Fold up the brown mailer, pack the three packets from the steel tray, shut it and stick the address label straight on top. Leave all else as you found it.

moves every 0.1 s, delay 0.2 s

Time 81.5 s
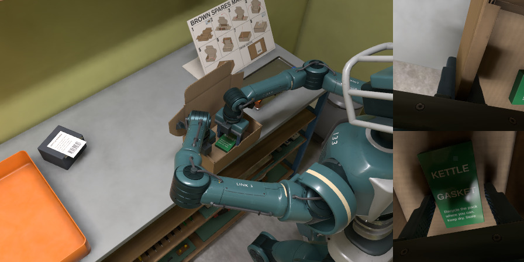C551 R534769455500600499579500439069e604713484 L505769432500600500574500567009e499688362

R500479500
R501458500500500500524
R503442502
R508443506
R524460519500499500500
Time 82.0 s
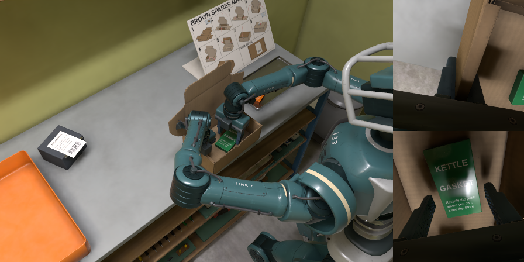C551 R534760455499600499579500439072e603709484 L505769432500600500574500567009e499688362

R540482533
R549496542500499500500
R551500543
R551502542500498499500
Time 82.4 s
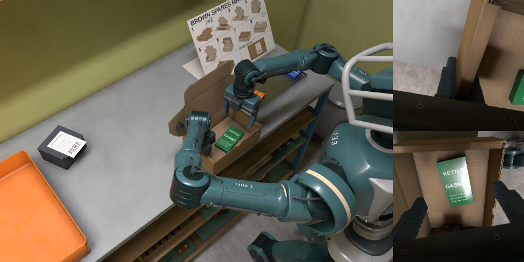C551 R543744462499600499580500439093e611701492 L505769432500600500574500567009e499688362

R551502543
R549504545501498499500
R545507547
R529516550500499500500
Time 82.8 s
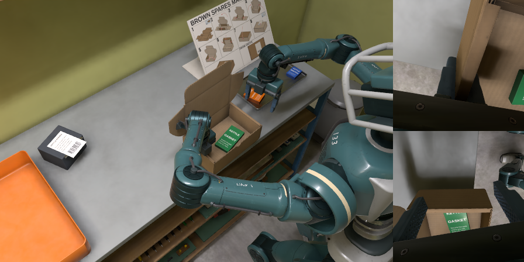C551 R564744480499600499581500441093e634702506 L505769432500600500574500567009e499688362

R511526553500498500500
R493535552
R480537548501498499500
R476535542
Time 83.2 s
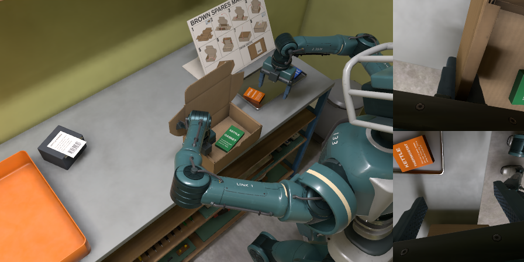C551 R577750500499600499582500443093e651706510 L505769432500600500574500567009e499688362

R478531536501499500500
R486519522
hold
hold
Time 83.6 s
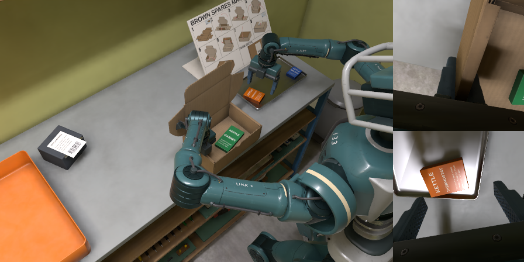C551 R569764518500600499583499445093e643711508 L505769432500600500574500567009e499688362

hold
hold
R500500500
R500507500
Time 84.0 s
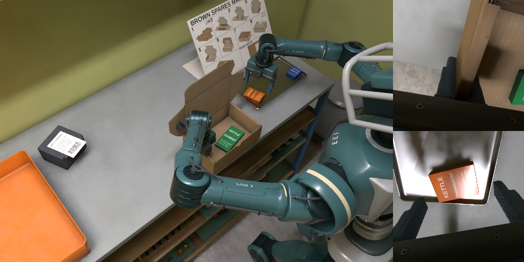C551 R568766520499600499583500445093e642712508 L505769432500600500574500567009e499688362

R499520500
R499527500
R500525500
R500520500
R500518499
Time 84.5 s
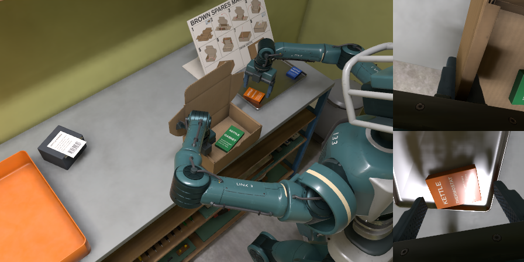C551 R567772520500600499583500445093e641715507 L505769432500600500574500567009e499688362

R500513500
R500508500
R500502500
hold
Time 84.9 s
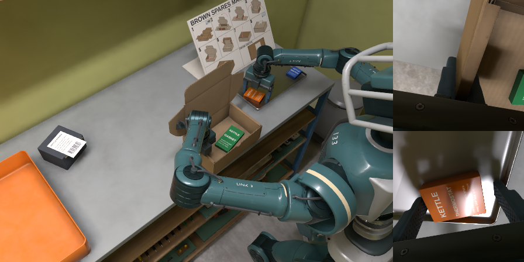C551 R567779520500600499583500445093e641718507 L505769432500600500574500567009e499688362

R500499500500500500475
hold
hold
hold
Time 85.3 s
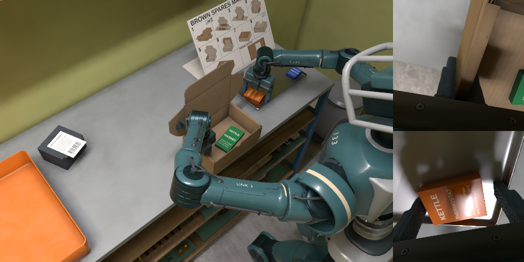C551 R567780520500600499583500445089e641718507 L505769432500600500574500567009e499688362

hold
hold
hold
R500500500500500500491
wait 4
R501481499
R503463496
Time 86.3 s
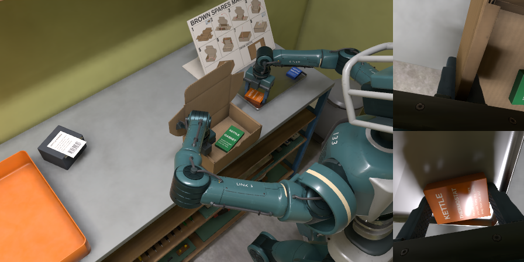C551 R567780520500600499583500445073e641718507 L505769432500600500574500567009e499688362

R509452486
R516454473500501500500
R521456463
R523459457499502499500
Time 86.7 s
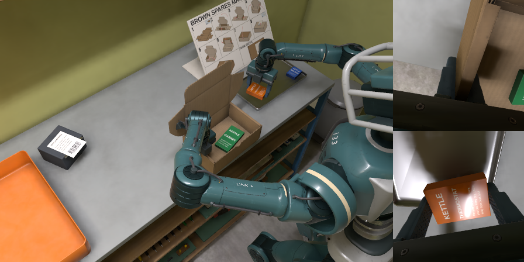C551 R569768517499600500583500445073e643713508 L505769432500600500574500567009e499688362

R516462452
R505466449499502499500
R485477448
R467487450499501500500
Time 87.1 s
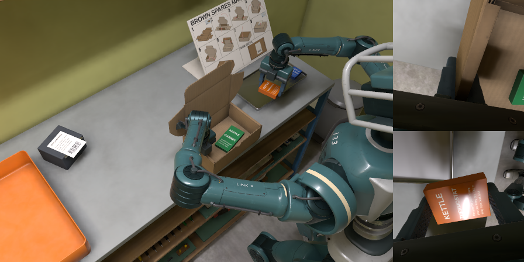C551 R577751500499600500582501443073e650707510 L505769432500600500574500567009e499688362

R455494454499501500500
R451498456499502500500
R450499457
R450499458
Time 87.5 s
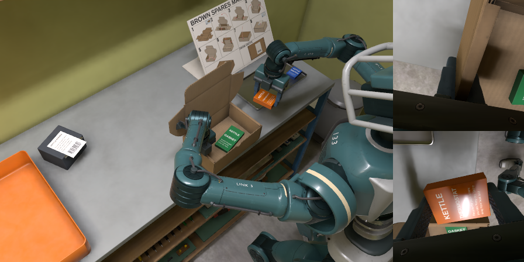C551 R566744481500600500581500441073e634704506 L505769432500600500574500567009e499688362

R450500459500501501500
R453504461
R465519471500501501500
R479535483
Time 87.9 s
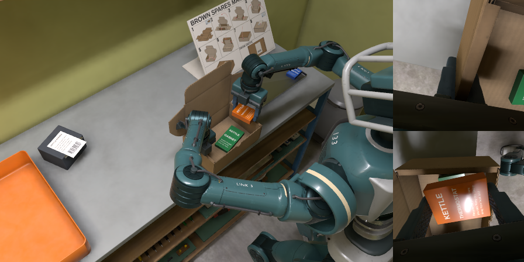C551 R545743463500600500580500440073e612702493 L505769432500600500574500567009e499688362

R491544494
R496542499
R499532501
R500522501500501500516
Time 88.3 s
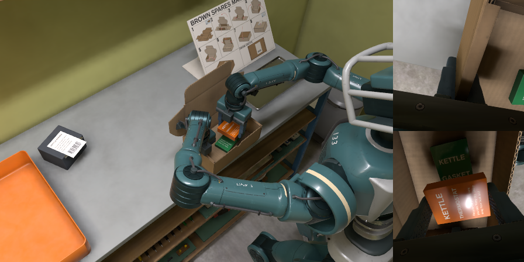C551 R535755455500600500579500439073e603707484 L505769432500600500574500567009e499688362

R500511500
R500503500500500500500
R500500500
hold
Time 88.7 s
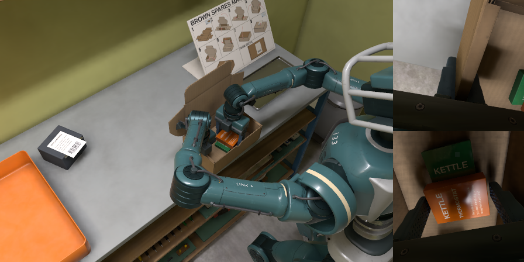C551 R534765455500600500579500439086e603712484 L505769432500600500574500567009e499688362

hold
R501480500
R502459501500500500466
R507446505
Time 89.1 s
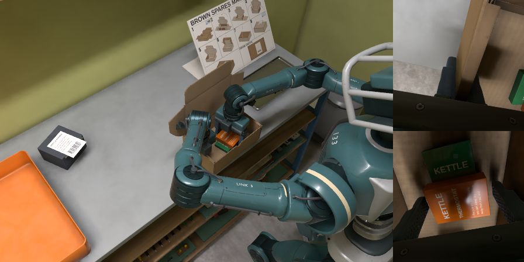C551 R534765455500600500579500439089e603712484 L505769432500600500574500567009e499688362

R515450511
R529468524
R541488535
R548500541
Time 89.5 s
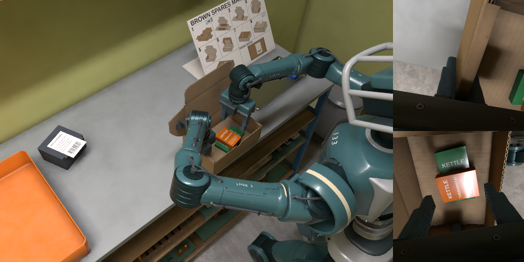C551 R538745458499600500579501439065e605702487 L505769432500600500574500567009e499688362

R550502542
R550502541
R550502541
R549502542
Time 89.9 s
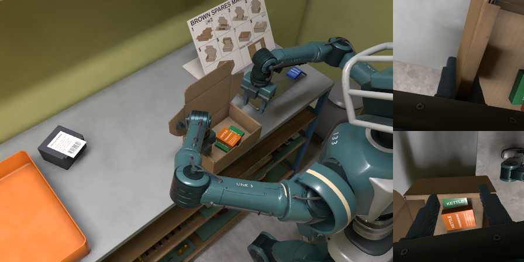C551 R558744475499600500579501439055e624702501 L505769432500600500574500567009e499688362

R547504544
R544507547501500500500
R540511549
R535515552
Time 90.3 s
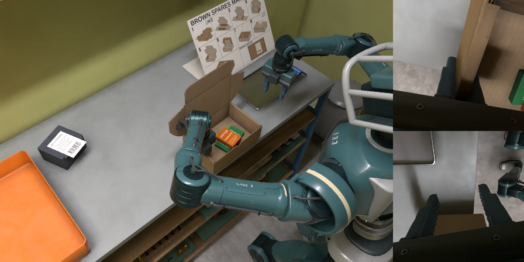C551 R578745492499600499579500439055e647704509 L505769432500600500574500567009e499688362

R531518553500501499500
R529519554
R529519554501501499500
R529519554501501500500
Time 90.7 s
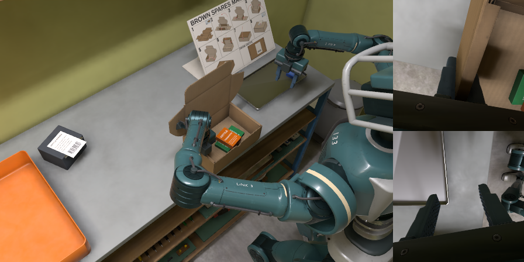C551 R592751513499600499579500438055e665707511 L505769432500600500574500567009e499688362

R529519554
R529519555501501500500
R528519554
R526518549501501500500
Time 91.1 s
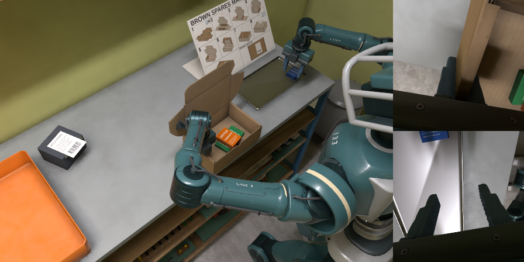C551 R605759535499600499578500438055e674710510 L505769432500600500574500567009e499688362

R522515541
R513509525
hold
R499500501
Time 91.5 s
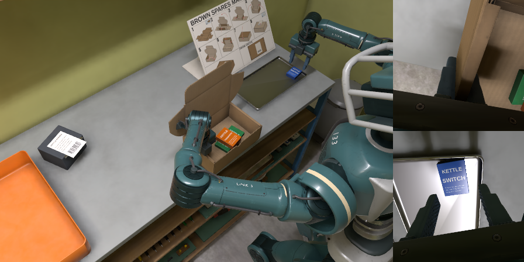C551 R615766554499600499577500437055e675711509 L505769432500600500574500567009e499688362

hold
R499502500500501500500
R497512497500502500500e499502500
R496524495500504500500e498506500
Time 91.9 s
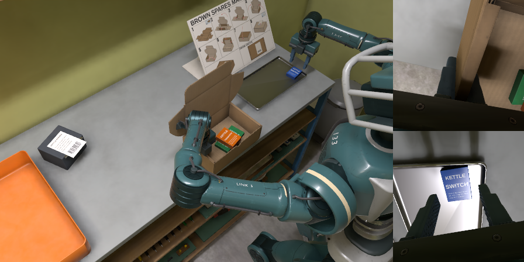C551 R615766555499600500577500437055e675712509 L505769432500600500574500567009e499688362

R497527496e498506500
R499523499e499507499
R500518500
R500516500
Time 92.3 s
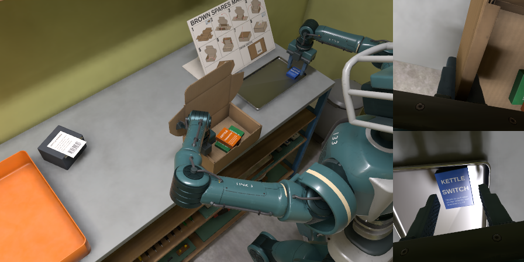C551 R614775554499600499575500434055e674713509 L505769432500600500574500567009e499688362

R499510500
hold
R500500499500500500500
R500500499500500500483
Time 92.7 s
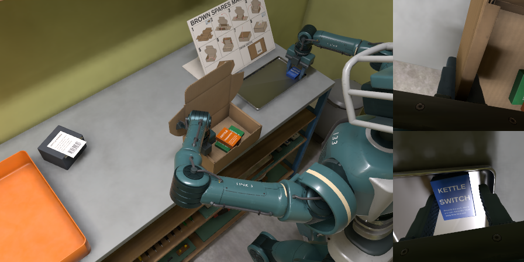C551 R614780554499600500575500434055e673716509 L505769432500600500574500567009e499688362

R500500500
hold
hold
hold
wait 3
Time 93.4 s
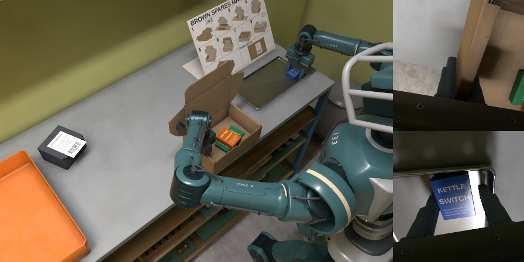C551 R614780554500600500575500434050e673716509 L505769432500600500574500567009e499688362

hold
hold
R500481499500500500490
R497463495
R489457479
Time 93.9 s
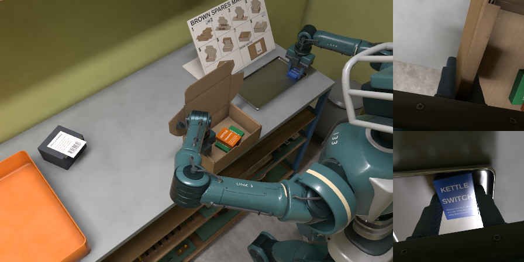C551 R614780554500600499575500434044e673716509 L505769432500600500574500567009e499688362

R481465462499499500500
R475471451
R472475446499499500500
R470478444500498500500
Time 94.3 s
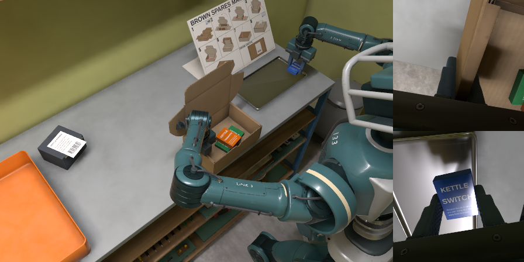C551 R609764543499600500575500434044e675711509 L505769432500600500574500567009e499688362

R470479443499498500500
R470478443
R470478443499499500500
R469479444499498500500e467489502
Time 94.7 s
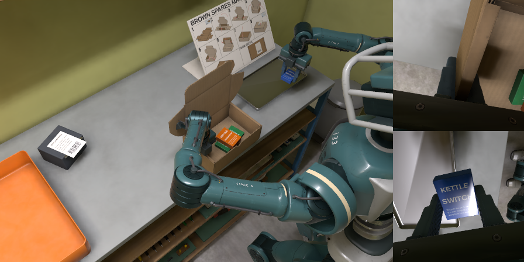C551 R597755521499600500577500436044e671709510 L505769432500600500574500567009e499688362

R467481445e461490500
R463485447499499500500e454492497 Le500499499
R458489449499499500500
R454494453499499500500
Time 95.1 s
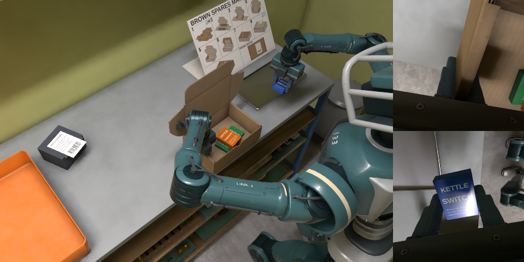C551 R583746498499600500578500437044e658705511 L505768432500600500574500567009e499688362

R451496455
R450499457
R450499458500499501500
R449499458
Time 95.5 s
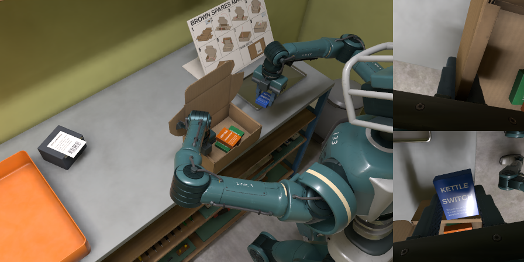C551 R564744479500600499578500438044e635703506 L505769432500600500574500567009e499688362

R450500458
R453507461 L500500500501500499500
R460517468500499500500
R476530481
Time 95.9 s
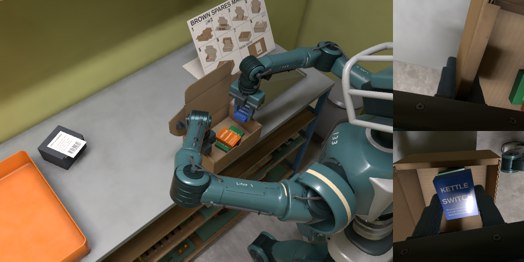C551 R543744462500600500579500439044e613701494 L505769432500600500574500567009e499688362

R490538493
R499534501
R501523502500500501515
R500511501
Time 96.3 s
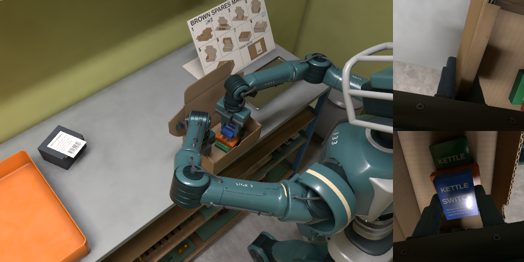C551 R534756455500600500579500439044e603705484 L505769432501600500574500567009e499688362

hold
hold
hold
hold
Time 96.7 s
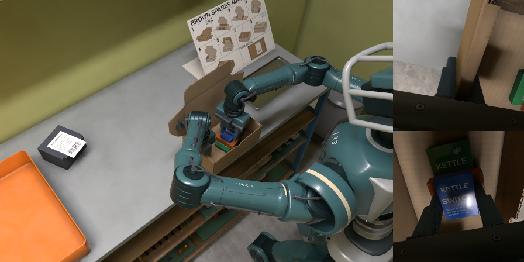C551 R534760455499600500579500439044e603709484 L505769432501600500574500567009e499688362

hold
hold
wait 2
R501480500
R503461501500500500485
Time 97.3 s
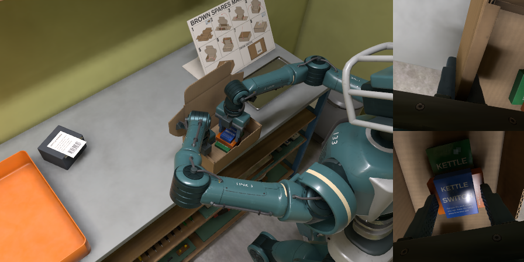C551 R534760455499600500579500439059e603709484 L505769432500600500574500567009e499688362

R513452507
R525457514500498500500
R536467521500489500500
R541478524500479500500e535485529
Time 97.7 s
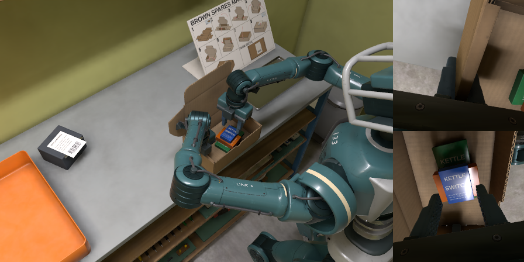C551 R536748456499600500579501439044e605702486 L505769432501600500574500567009e499688362

R538487522500472500500e534486525
R531491518501469500500
R527493515501468499500
R525493515501469499500e525493513
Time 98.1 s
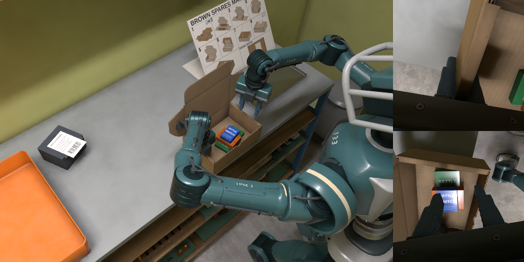C551 R551737465499600499592501461044e618696497 L505769432501600500574500567009e499688362

R525492515501469500500e526490512
R523493513501471500500e524492510
R515496508500481500500
L500499500
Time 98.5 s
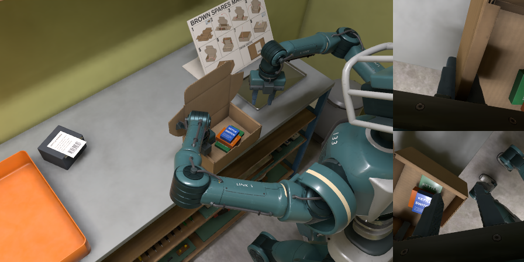C551 R562734471499600500600501505044e629693503 L505769432501600500574500567009e499688362

hold
hold
R500500500
hold
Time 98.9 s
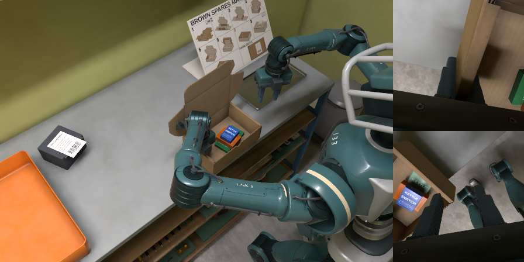C551 R566733473499600499598501522044e633693505 L505769432500600500574500567009e499688362

B500501500
B500504500
B501508500
B501512500
B502516500
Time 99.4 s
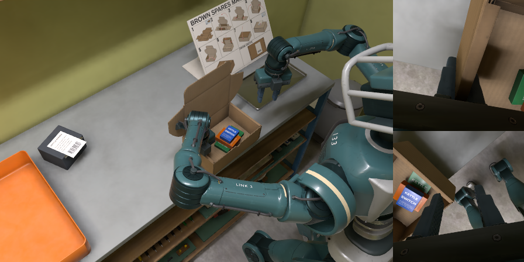C551 R565733473499600499598501521044e632693504 L505769431500600500574500567009e498688361

B502520500
B502524500
B502527500
B503530500
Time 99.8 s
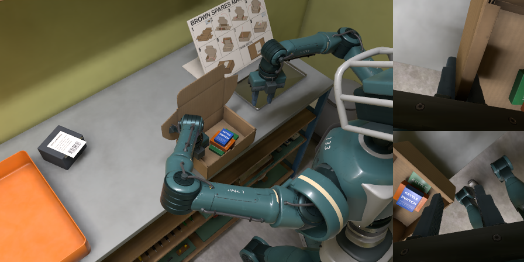C551 R560733469499600499598501521044e627693501 L499769427500600500574500567009e493688358

B503533500
B503535500
B503537500
B504538500
